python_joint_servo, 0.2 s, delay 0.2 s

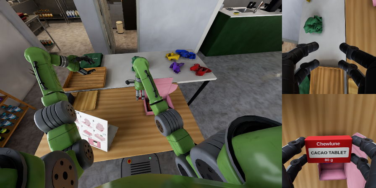R joints -18 -3 84 36 66 -152 82, 523 -47 1080, 3 5 -100, 100 0 3, 77, tips 18 -47 147, 18 46 147, -18 46 147, -18 -47 147. L joints 24 25 74 15 85 -114 13, 688 267 1221, 50 -57 -65, -79 0 -61, 36, tips 18 26 146, 18 -26 146, -18 -26 147, -18 26 146. Torso joints 798. Base. Camera 108 -8 1636, 59 -7 -81, -12 -99 0
right.servo_j([-0.308, -0.044, 1.459, 0.627, 1.147, -2.646, 1.432])
right.gripper.move(0.077)
right.move_thumb(0.018, -0.047, 0.147)
right.move_index(0.018, 0.046, 0.147)
right.move_middle(-0.018, 0.046, 0.147)
right.move_ring(-0.018, -0.047, 0.147)
left.servo_j([0.419, 0.431, 1.300, 0.259, 1.475, -1.990, 0.231])
left.gripper.move(0.036)
left.move_thumb(0.018, 0.026, 0.146)
left.move_index(0.018, -0.026, 0.146)
left.move_middle(-0.018, -0.026, 0.147)
left.move_ring(-0.018, 0.026, 0.146)
torso.move(0.798)
base.move(0.000, 0.000, 0.000)

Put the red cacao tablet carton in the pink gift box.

right.servo_j([-0.310, -0.039, 1.456, 0.624, 1.145, -2.645, 1.433])
right.gripper.move(0.062)
right.move_thumb(0.018, -0.038, 0.146)
right.move_index(0.018, 0.032, 0.146)
right.move_middle(-0.018, 0.032, 0.146)
right.move_ring(-0.018, -0.031, 0.146)
left.servo_j([0.420, 0.436, 1.294, 0.257, 1.476, -1.989, 0.228])
base.move(-0.045, -0.104, -0.001)
